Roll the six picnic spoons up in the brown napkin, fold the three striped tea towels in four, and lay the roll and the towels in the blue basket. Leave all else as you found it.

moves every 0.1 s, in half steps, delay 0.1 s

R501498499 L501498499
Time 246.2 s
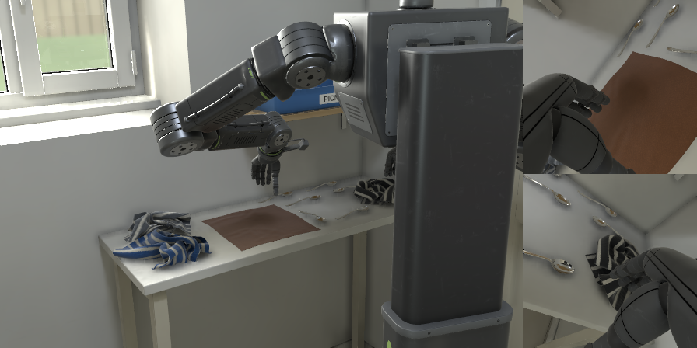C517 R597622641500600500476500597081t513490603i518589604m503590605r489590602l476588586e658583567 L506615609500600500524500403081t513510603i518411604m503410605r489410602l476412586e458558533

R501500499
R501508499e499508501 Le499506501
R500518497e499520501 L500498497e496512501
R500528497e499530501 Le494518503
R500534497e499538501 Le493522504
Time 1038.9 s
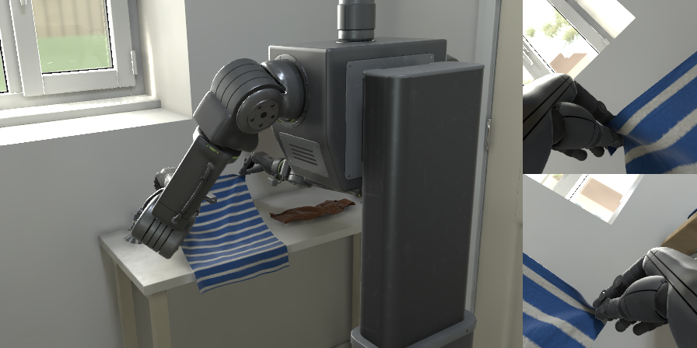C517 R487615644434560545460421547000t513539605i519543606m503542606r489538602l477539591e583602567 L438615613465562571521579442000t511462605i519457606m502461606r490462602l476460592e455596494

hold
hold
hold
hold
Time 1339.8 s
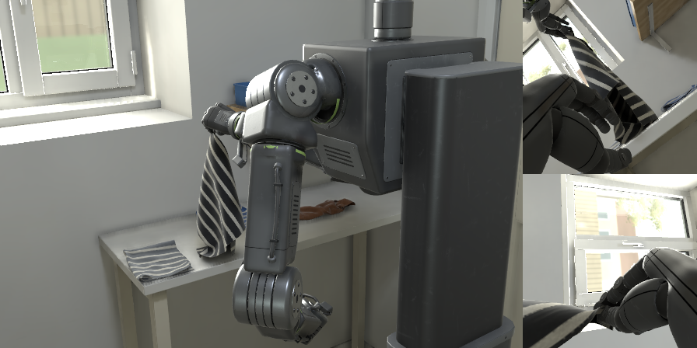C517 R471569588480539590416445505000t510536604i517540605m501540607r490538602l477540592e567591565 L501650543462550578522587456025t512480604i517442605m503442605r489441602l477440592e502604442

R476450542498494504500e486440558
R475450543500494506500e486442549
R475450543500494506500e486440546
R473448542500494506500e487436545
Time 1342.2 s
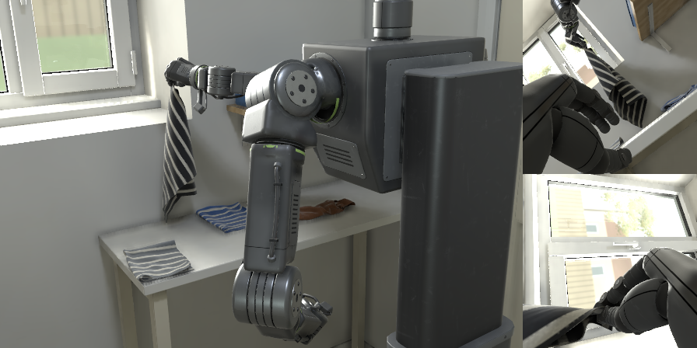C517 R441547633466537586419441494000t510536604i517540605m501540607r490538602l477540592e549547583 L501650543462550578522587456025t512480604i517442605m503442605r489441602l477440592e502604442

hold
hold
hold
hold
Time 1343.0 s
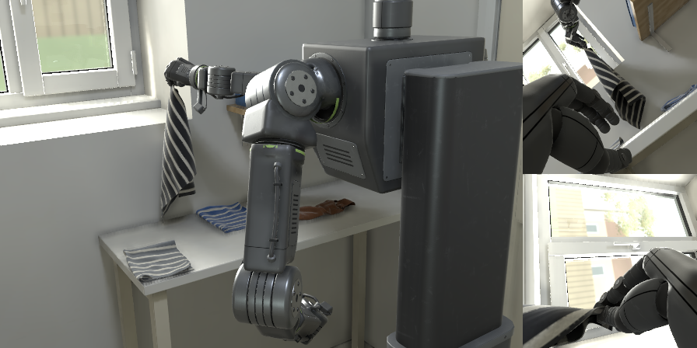C517 R441547633466537586419441494000t510536604i517540605m501540607r490538602l477540592e549546583 L501650543462550578522587456025t512480604i517442605m503442605r489441602l477440592e502604442

hold
hold
hold
hold
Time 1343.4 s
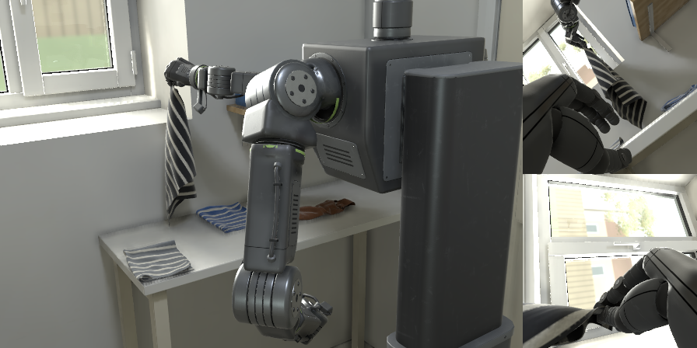C517 R441547633466537586419441494000t510536604i517540605m501540607r490538602l477540592e549546583 L501650543462550578522587456025t512480604i517442605m503442605r489441602l477440592e502604442

hold
hold
hold
hold
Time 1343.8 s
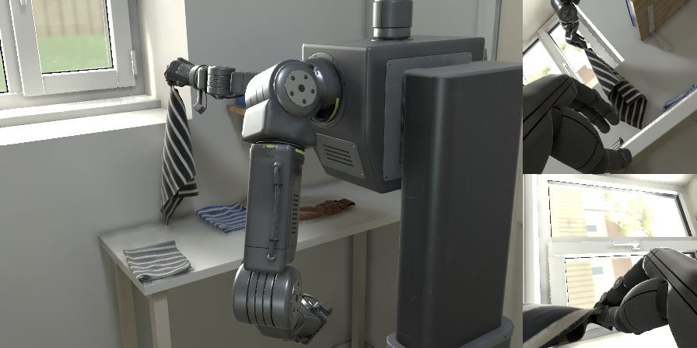C517 R441547633466537586419441494000t510536604i517540605m501540607r490538602l477540592e549546583 L501650543462550578522587456025t512480604i517442605m503442605r489441602l477440592e502604442

hold
hold
hold
hold
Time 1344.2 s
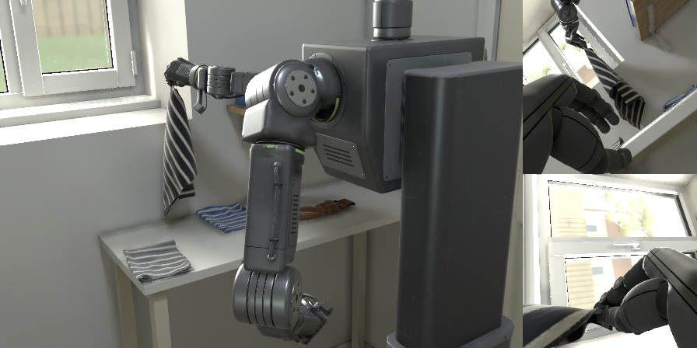C517 R441547633466537586419441494000t510536604i517540605m501540607r490538602l477540592e549546583 L501650543462550578522587456025t512480604i517442605m503442605r489441602l477440592e502604442

hold
hold
hold
hold
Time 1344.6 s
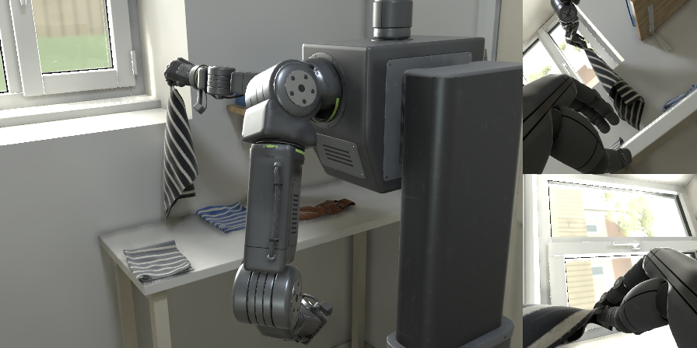C517 R441547633466537586419441494000t510536604i517540605m501540607r490538602l477540592e549546583 L501650543462550578522587456025t512480604i517442605m503442605r489441602l477440592e502604442

hold
hold
hold
hold
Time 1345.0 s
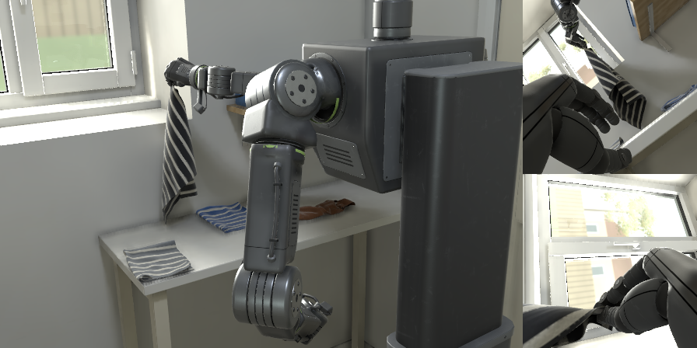C517 R441547633466537586419441494000t510536604i517540605m501540607r490538602l477540592e549546583 L501650543462550578522587456025t512480604i517442605m503442605r489441602l477440592e502604442

hold
hold
hold
hold
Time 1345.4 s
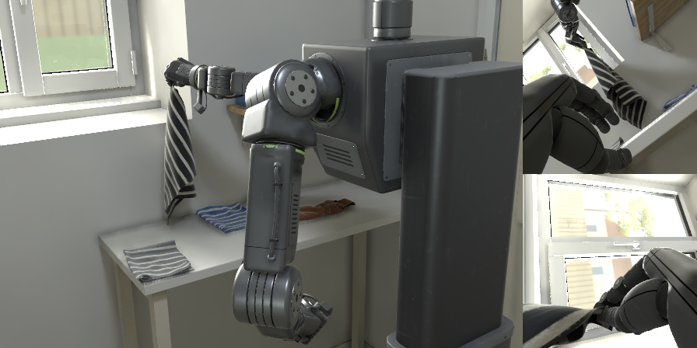C517 R441547633466537586419441494000t510536604i517540605m501540607r490538602l477540592e549546583 L501650543462550578522587456025t512480604i517442605m503442605r489441602l477440592e502604442

hold
hold
hold
hold
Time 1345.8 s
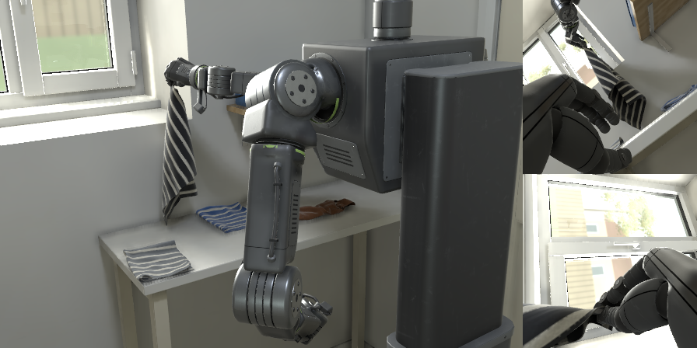C517 R441547633466537586419441494000t510536604i517540605m501540607r490538602l477540592e549546583 L501650543462550578522587456025t512480604i517442605m503442605r489441602l477440592e502604442

hold
hold
hold
hold
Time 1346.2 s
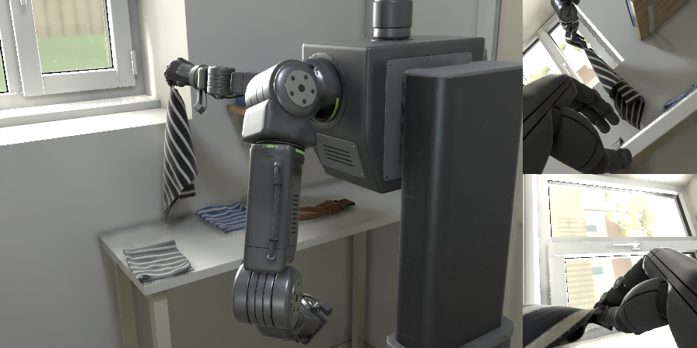C517 R441547633466537586419441494000t510536604i517540605m501540607r490538602l477540592e549546583 L501650543462550578522587456025t512480604i517442605m503442605r489441602l477440592e502604442

hold
hold
hold
hold
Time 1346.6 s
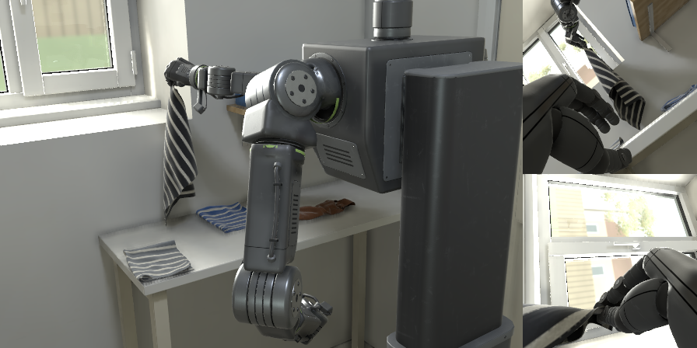C517 R441547633466537586419441494000t510536604i517540605m501540607r490538602l477540592e549546583 L501650543462550578522587456025t512480604i517442605m503442605r489441602l477440592e502604442

hold
hold
hold
hold
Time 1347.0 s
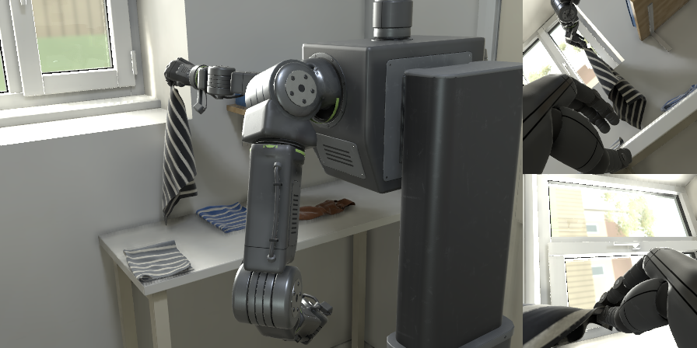C517 R441547633466537586419441494000t510536604i517540605m501540607r490538602l477540592e549546583 L501650543462550578522587456025t512480604i517442605m503442605r489441602l477440592e502604442

hold
hold
hold
hold
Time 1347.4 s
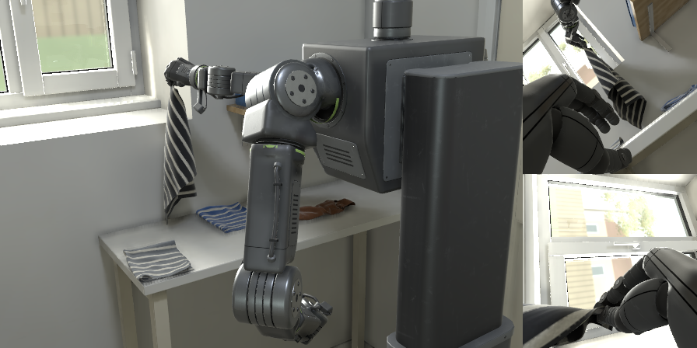C517 R441547633466537586419441494000t510536604i517540605m501540607r490538602l477540592e549546583 L501650543462550578522587456025t512480604i517442605m503442605r489441602l477440592e502604442

hold
hold
hold
hold
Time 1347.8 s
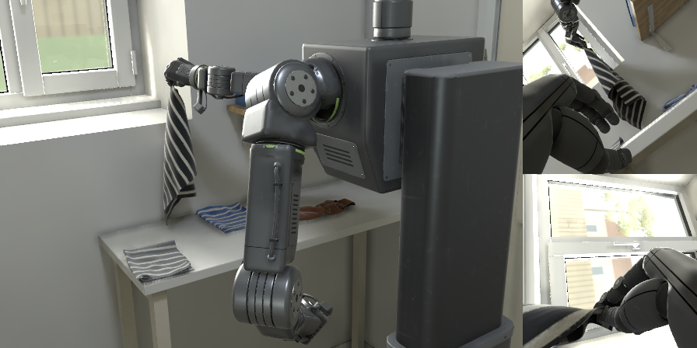C517 R441547633466537586419441494000t510536604i517540605m501540607r490538602l477540592e549546583 L501650543462550578522587456025t512480604i517442605m503442605r489441602l477440592e502604442

hold
hold
R507514490501500499500
R509530483502500496500e510512505
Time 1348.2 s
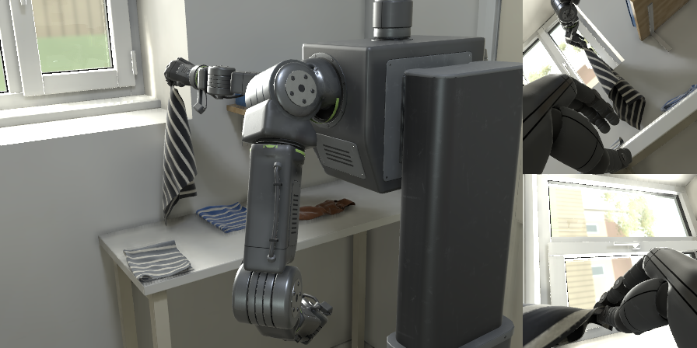C517 R441547633466537586419441494000t510536604i517540605m501540607r490538602l477540592e549546583 L501650543462550578522587456025t512480604i517442605m503442605r489441602l477440592e502604442

R512544478503502494500
R513546476503502494500
R513546476504502493500
R513546476503502492500
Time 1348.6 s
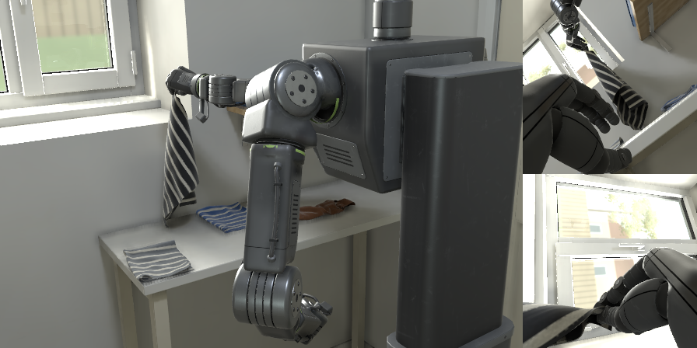C517 R443553630468537587418444494000t510536604i517540605m501540607r490538602l477540592e551550583 L501650543462550578522587456025t512480604i517442605m503442605r489441602l477440592e502604442

R513546476
R513546476503502494500
R513546476502502493500
R513544473503502492500
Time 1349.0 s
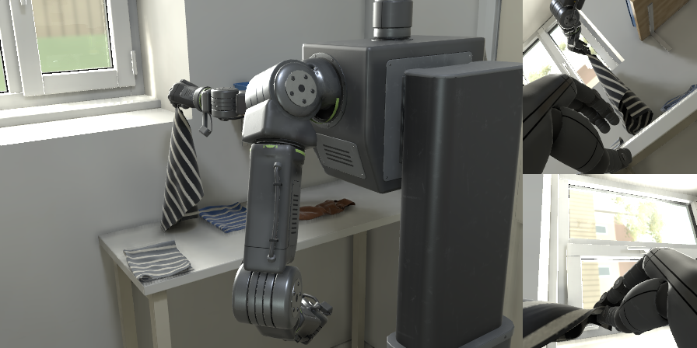C517 R445561626470537588415447494000t510536604i517540605m501541607r490538602l477540592e553554583 L501650543462550578522587456025t512480604i517442605m503442605r489441602l477440592e502604442

R516542471503502489500
R518538467503502489500
R519536465503502489500
R521536464503502489500
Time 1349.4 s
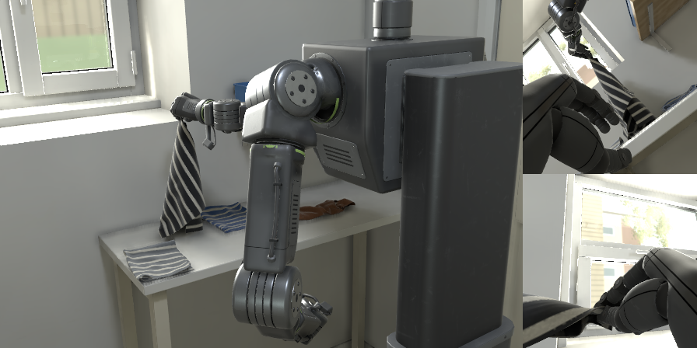C517 R447569621473537589412452494000t510536604i517540605m501541607r490538602l477540592e555558583 L501650543462550578522587456025t512480604i517442605m503442605r489441602l477440592e502604442

R521534464503502489500
R519536462503502489500
R518534464503502489500
R521534464502504487500
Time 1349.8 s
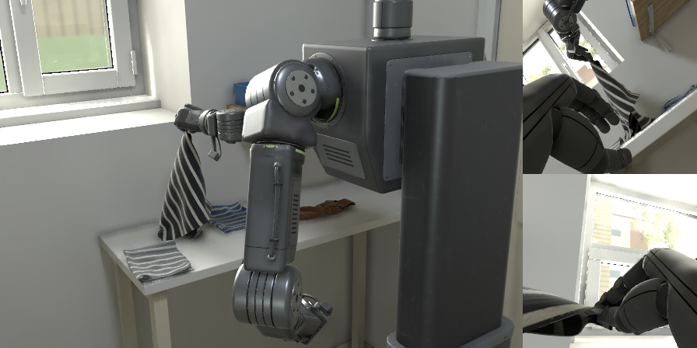C517 R450575615477537590409458494000t510536604i517540605m501541607r490538602l477540592e557562583 L501650543462550578522587456025t512480604i517442605m503442605r489441602l477440592e502604442

R521534464502504487500
R522532462502504487500
R522530460503504486500
R525528460503504486500e504508499
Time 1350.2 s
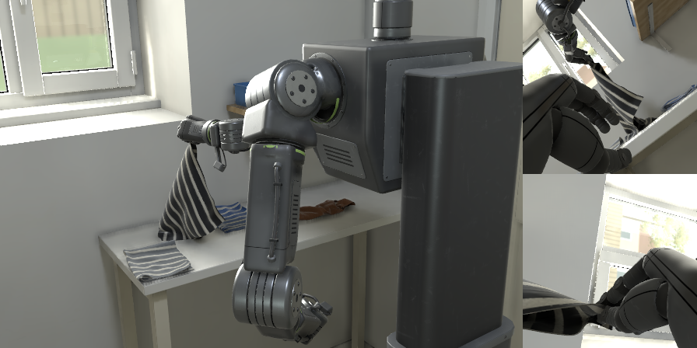C517 R453581609481537591406465495000t510536604i517540605m501541607r490538602l477540592e558565582 L501650543462550578522587456025t512480604i517442605m503442605r489441602l477440592e502604442

R525524460503504486500
R525522460503504486500
R525522457502504484500
R525522457500506486500
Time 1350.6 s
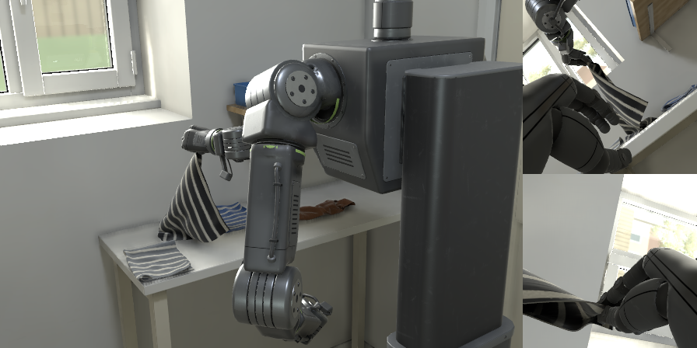C517 R458586602487536592404473497000t509536604i517540605m501541607r490538602l477540592e559567582 L501650543462550578522587456025t512480604i517442605m503442605r489441602l477440592e502604442

R525522457500506486500e500522486
R525522460502506487500
R519516471502504490500
hold
